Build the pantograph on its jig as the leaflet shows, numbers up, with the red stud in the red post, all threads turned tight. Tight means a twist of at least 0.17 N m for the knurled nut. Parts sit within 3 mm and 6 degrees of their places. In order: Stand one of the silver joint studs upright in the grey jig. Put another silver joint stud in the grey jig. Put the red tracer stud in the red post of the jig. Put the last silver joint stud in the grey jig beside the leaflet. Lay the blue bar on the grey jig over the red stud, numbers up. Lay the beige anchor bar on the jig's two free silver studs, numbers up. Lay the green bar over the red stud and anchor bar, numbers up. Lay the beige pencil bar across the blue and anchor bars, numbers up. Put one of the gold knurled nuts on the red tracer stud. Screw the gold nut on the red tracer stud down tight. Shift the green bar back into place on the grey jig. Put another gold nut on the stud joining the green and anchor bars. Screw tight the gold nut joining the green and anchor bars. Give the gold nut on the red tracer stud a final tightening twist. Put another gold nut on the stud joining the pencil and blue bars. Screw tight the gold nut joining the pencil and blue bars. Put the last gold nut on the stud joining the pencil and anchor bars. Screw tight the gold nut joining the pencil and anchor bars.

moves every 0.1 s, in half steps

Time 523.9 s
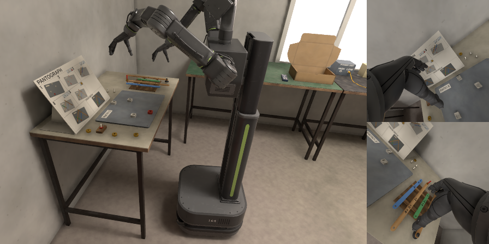C532 R469624645500600500400500504080t513490603i518589604m503590605r489590602l476588586e541524637 L425592561500600500600500496081t513510603i518411604m503410605r489410602l476412586e483540492

R502498499 L503498496
Rm500499500
Ri498500500m500484499r500491501l500498501
R503498496i496500500m500463488r500464495l502480506
Ri496500500m501452468r502446473l505455497
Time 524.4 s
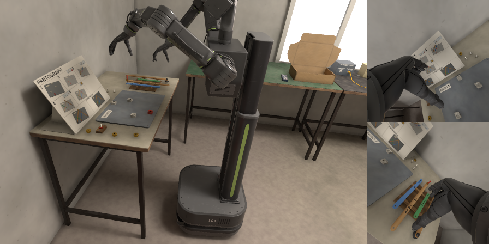C532 R469624645500600500400500504073t513490603i515589604m503563600r489567602l477576590e541524637 L425592561500600500600500496081t513510603i518411604m503410605r489410602l476412586e483540492

Ri497500500m502463463r502456456l506448473
Rm502483472l504466460
hold
Rm500499495l500500487 L502500499
Rm500500496r500500498l501500498
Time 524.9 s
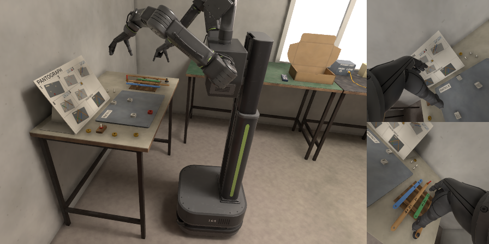C532 R469624645500600500400500504060t513489603i513589604m505536565r491533559l482532552e541524637 L425592561500600500600500496081t513510603i518411604m503410605r489410602l476412586e483540492

Rr500500498l500500498 L507502487500502500500
L513508466500504500500
Rr500500498 L522518436500508500500
Rr500500498 L531528406500512500500
L539534379500516500500e516492375
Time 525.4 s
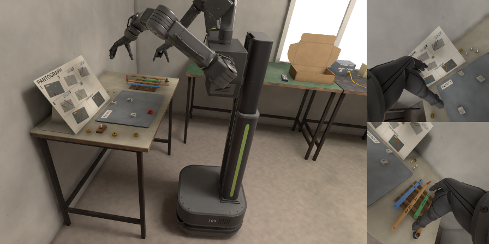C532 R469624645500600500400500504061t513489603i513589604m505536563r491533557l482533550e541524637 L428594553500600500600500492081t513510603i518411604m503410605r489410602l476412586e484539482

L544540364500518500500e526498360
R502498499 L548542355500518500500e535508351
L551544351501518497500e543522349
L551546351501520497500e552534349
L551546351499520498500
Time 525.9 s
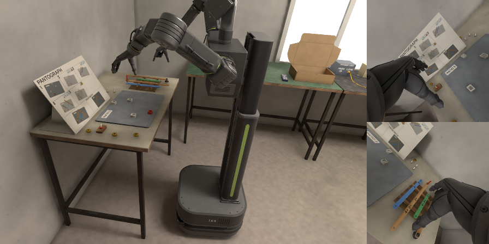C532 R469624645500600500400500504061t513489603i513589604m505536563r491533556l482533550e541524637 L437603524499600500598501480081t513510603i518411604m503410605r489410602l476412586e492541452

L551546351499520498500e568576349
L551546351499520498500e581592351
L550548350499520498500e592616356
L550548350499520498500e606624374
L550548350499518498500e619634392
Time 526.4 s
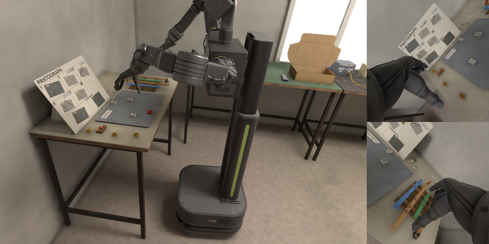C532 R469624644500600500400500504061t513489603i513589604m505536563r491533556l482533550e541524637 L448613491499600501593501464081t513510603i518411604m503410605r489410602l476412586e509560422

L550548350497518499500
L550548350497520499500
L548548351497520499500
L548546358499518498500
L544542367499516498500
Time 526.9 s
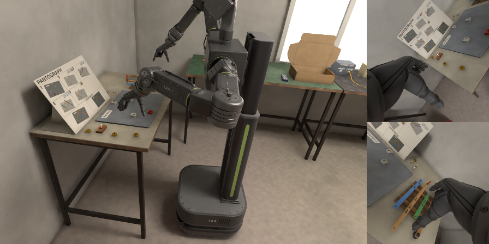C532 R469624644500600500400500504061t513489603i513589604m505536563r491533556l482533550e541524637 L457622464499600501589501453081t513510603i518411604m503410605r489410602l476412586e537585408

L537534389499514498500
L529526416497512499500
L519516447
L510508472
L505502488
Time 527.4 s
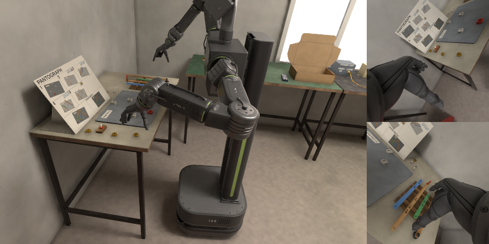C532 R469624644500600500400500504061t513489603i513589604m505536563r491533556l482533550e540524637 L462627448500600500585500447081t513510603i518411604m503410605r489410602l476412586e549594408

hold
L502498499500500500500
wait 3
R501498506499502503500
R500494521498508505500
R500490541497516511500
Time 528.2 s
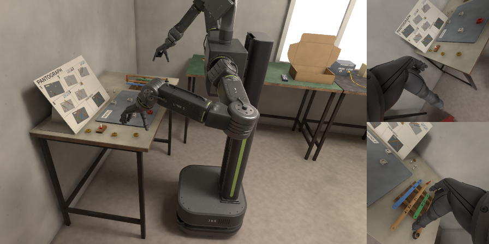C532 R469624645499600500400499505061t513489603i513589604m505536563r491533556l482533550e542525638 L462627447500600500585500447081t513510603i518411604m503410605r489410602l476412586e550594408

R500486564493526517500
R502490583491534521500
R503498597486542524500
R503516601479546525500e583602580
R500538596474548523500e578628585 L503500501
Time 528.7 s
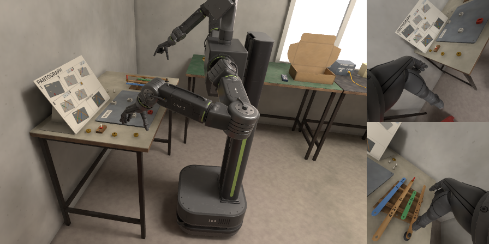C532 R468622662484599493405487529061t513489603i513589604m505536563r491533556l482533550e555536649 L462627448500600500585500447081t513510603i518411604m503410605r489410602l476412586e550594408

R489562579467546518500e562654585
R469586551464540513500e534672579
R442602515461532508500e499684569
R413606474460522501500e457686555
R384598433462510498500e419670540
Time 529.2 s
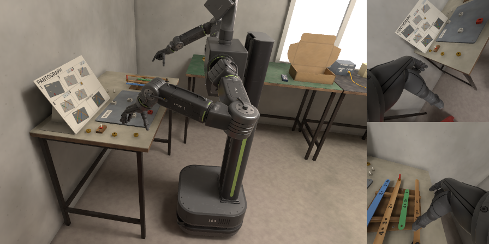C532 R461639671472592474418491557061t513489603i513589604m505536563r491533556l482533550e560569664 L462627448500600500585500447081t513510603i518411604m503410605r489410602l476412586e550594408

R359578397468496492500e383644519
R346552368478484489500e354612500 Le497504499
R342526349493472488500e333578482
R348498339511462487500e326542465
R363476340529452486500e327506451
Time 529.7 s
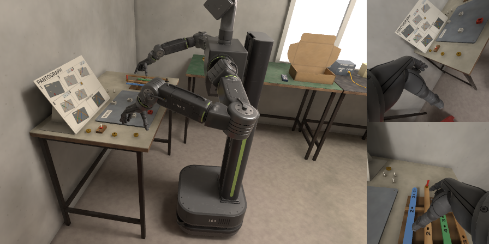C532 R431651645483590459412505548060t513489603i513589604m505536562r491533556l482533550e532592664 L462627448500600500585500447081t513510603i518411604m503410605r489410602l476412586e550595408

R382460355542448489500e340478441
R402448376550448491500e361458437
R423444401553454494500e383452436
R441444425550462496500e411454441
R457452446540472499500e435454451
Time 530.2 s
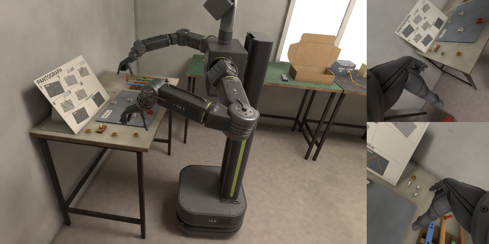C532 R412642621500599487401502517060t513489603i513589604m505536562r491533556l482533550e504586652 L462627447500600500585500447081t513510603i518411604m503410605r489410602l476412586e550595408

R472464465530480500500
R485478481
hold
hold
hold
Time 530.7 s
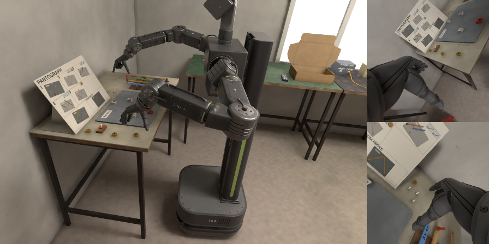C532 R408638617500600500400500508060t513489603i513589604m505536562r491533556l482533550e499581648 L462627448500600500585500447081t513510603i518411604m503410605r489410602l476412586e550595408

R503498501
hold
hold
R504496503
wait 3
R500502500
R489512501t500506501i500495501
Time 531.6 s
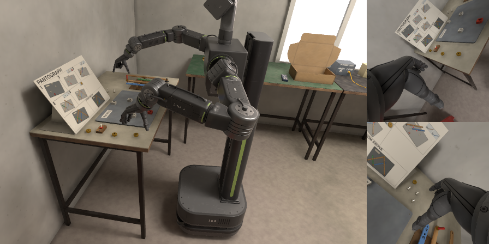C532 R408637617500600500400500508060t513489603i513589604m505536563r491533556l482533550e499581648 L462627448500600500585500447081t513510603i518411604m503410605r489410602l476412586e550595408

R477528504t500511501i500489501
R458548507t500512501i500488501
R446562509t500513500i500487500
R444564510t500512500i500487500
R450556509501500502500t500512500i500487500
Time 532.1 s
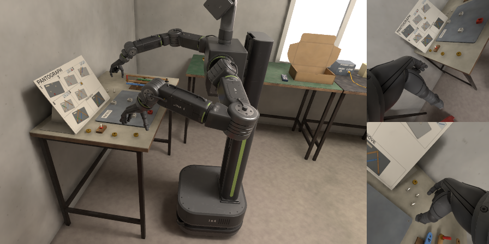C532 R400647618501600499400501508035t513506604i513571605m505536562r491533556l482533550e493586641 L462627448500600500585500447081t513510603i518411604m503410605r489410602l476412586e550595408

R463542507t500513500i500488500
R475528504t500511500i500488500
R486516503t500508500i500495500
R492510502i500495500
Rt500503500
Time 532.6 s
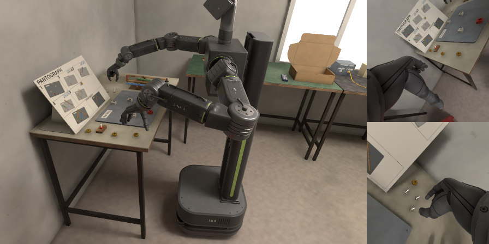C532 R394653619500600500400500508014t513520605i513557605m505536562r491533556l482533550e488590636 L462627447500600500585500447081t513510603i518411604m503410605r489410602l476412586e550595408

R498502501i500499500
Rt501509498i501492498m500500499r500500499l501500499
Rt500502500i500499500m500501500
Rt500506499i500494499m500500499
Rt500512496i501489496m500500498r500500498l500500498
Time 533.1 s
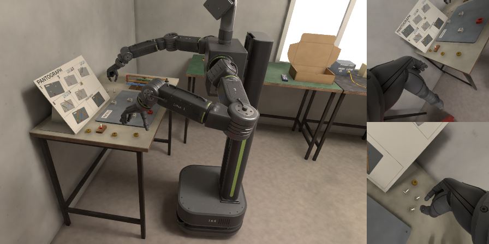C532 R394653619500600500400500508006t513526604i514552605m505537562r491533555l482533550e488591635 L462627447500600500585500447081t513510603i518411604m503410605r489410602l476412586e550595408

Rt499498500i499502500m500500501r500501500l500500501
Rm500500501l500500501
R501512502r500500501
R497532504t500496501
R495554503
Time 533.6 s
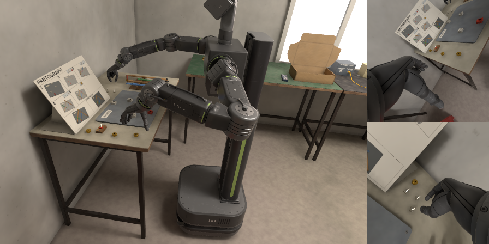C532 R393655619500600500400500508008t512524604i513554605m505537562r492534555l482533550e488592635 L462627447500600500585500447081t513510603i518411604m503410605r489410602l476412586e550595408

R495566503
R496564502
R500554500e489526476
R503540501
R503526501
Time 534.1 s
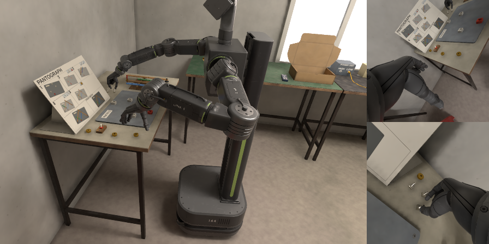C532 R392667619500600500400500508009t512524604i513554605m505537562r492533555l482533550e486598630 L462628448500600500585500447081t513510603i518411604m503410605r489410602l476412586e550595408

R503516501
R503510501
hold
hold
hold
R504500500
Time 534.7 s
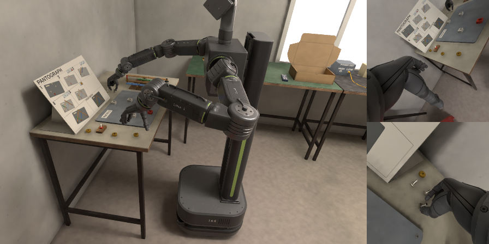C532 R392670619500600500400500508009t512524604i513554605m505537562r492533555l482533550e485599629 L462627447500600500585500447081t513510603i518411604m503410605r489410602l476412586e550595408

R507502501
R508504502
R508504502
hold
hold
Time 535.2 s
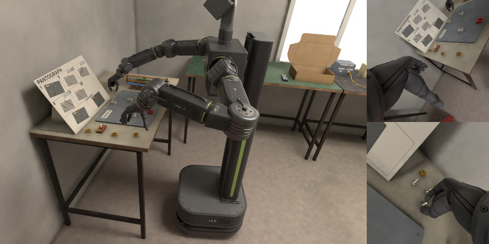C532 R393671619500600500400500508009t512524604i513554605m505537562r492533555l482533550e486600630 L462627447500600500585500447081t513510603i518411604m503410605r489410602l476412586e550595408

hold
Rt500502500i500499500
R504498500t500505500i500497500
R505498502
Rt500504500i500497500
Rt500504500i500497500
Ri500497500
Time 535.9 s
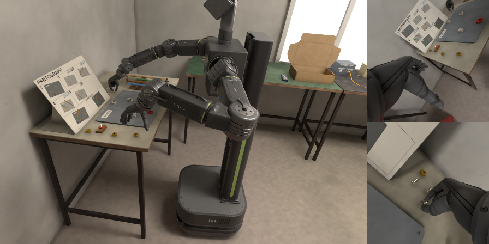C532 R394671619500600500400500508002t513529604i513551605m505537562r492533555l482533550e486600631 L462627447500600500585500447081t513510603i518411604m503410605r489410602l476412586e550595408

Rt500501500
Rt500502499m500500499r500500499l500500499
Rt500501500m499500500r500501500l500501500
Rt500502500i500498500
Rm500500499r500500499l500500499
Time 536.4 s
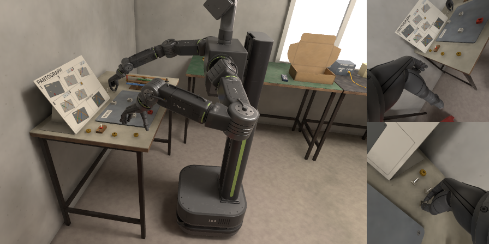C532 R394671619500600500400500508000t513531604i513548605m505537562r492534555l482533550e486599631 L462627447500600500585500447081t513510603i518411604m503410605r489410602l476412586e550595408

Rm500500498r500500498
R503500501t500503499i500498499
Ri500497499m500500498l501500499
Rr500500499
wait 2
R502486499500498500500
R502468499500494500500
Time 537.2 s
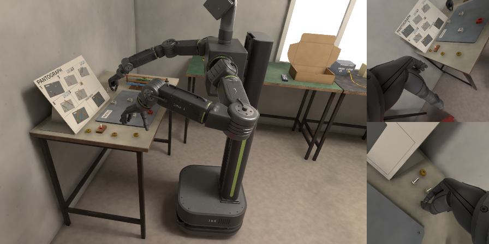C532 R394670619500600500400500508000t513532604i513547605m505537559r492534553l482533548e486599631 L462628447500600500585500447081t513510603i518411604m503410605r489410602l476412586e550595408

R504440498500480500500
R510422492500464500500
R530424472500446500500
R555442447500432500500
R580464422500422500500e538486550
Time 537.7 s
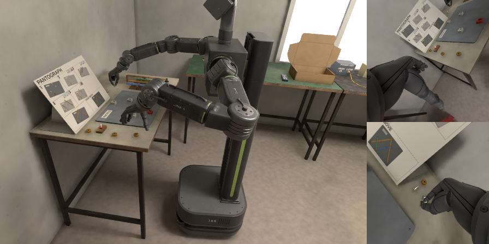C532 R397658616500600501402500481000t513532604i513547605m505537559r492534553l482533548e490594638 L462628447500600500585500447081t513510603i518411604m503410605r489410602l476412586e550595408

R594480405498418501500e537496543
R603492396497416499500e533498535
R605498392497418499500e528506526
R603500396499420498500
R594502405499426498500
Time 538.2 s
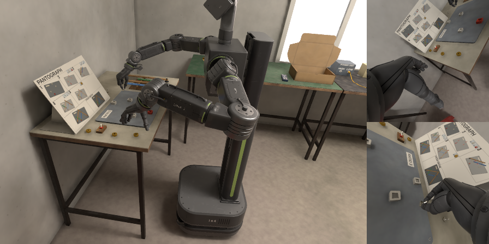C532 R417656596499600501427500431000t513532604i513547605m505537559r492534553l482533548e497594645 L462627448500600500585500447081t513510603i518411604m503410605r489410602l476412586e550595408

R571514429498444496500
R547526456498464496500
R524532478
R511528492
R505520497
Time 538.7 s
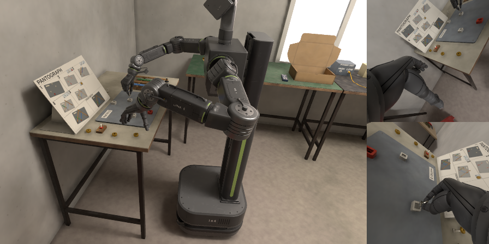C532 R426660586500600501447501415000t513532604i513547605m505537559r492534553l482533548e497597645 L462628447500600500585500447081t513510603i518411604m503410605r489410602l476412586e550595408

R504514500
hold
R502504499
hold
hold
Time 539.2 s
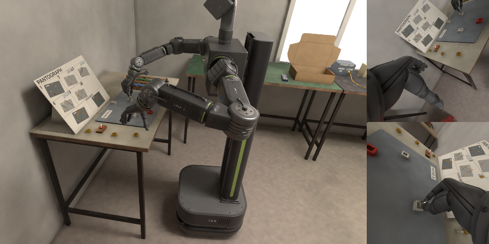C532 R426662586501600500448501415000t513532604i513547605m505537559r492534553l482533548e497598644 L462627447500600500585500447081t513510603i518411604m503410605r489410602l476412586e550595408

hold
R503506501498498501500
R502512499498496501500
R502516499
R502516499500496500500
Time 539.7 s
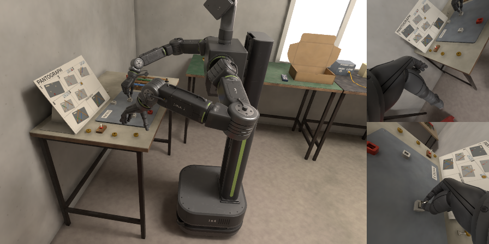C532 R426664586500600500449500414000t513532604i513547605m505537559r492534553l482533548e497599644 L462627447500600500585500447081t513510603i518411604m503410605r489410602l476412586e550595408

R503512501
R501508502
R501508502
R501510502
hold
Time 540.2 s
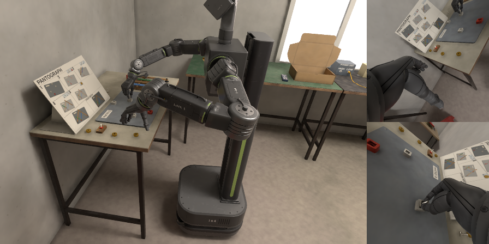C532 R426666586500600500450500413000t512532604i514547605m505537559r492534553l482533548e497601643 L462627447500600500585500447081t513510603i518411604m503410605r489410602l476412586e550595408

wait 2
Rt501502500i500499500
Rt500501500i500501500
Rt500499500
Rt500498500i500503500
hold
Rt500497500i499505501
Rt500495500i499508501m500500501r500500501l500500501
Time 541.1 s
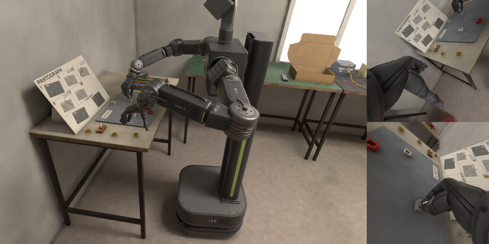C532 R426666586500600500450500413001t512528605i514547604m505537559r492534553l482533548e497601643 L462628447500600500585500447081t513510603i518411604m503410605r489410602l476412586e550595408

Ri498510502m500500502r500500502
Ri498511502
Ri499504501m500500502l500500501
Ri500499500r500500501l500500501
hold
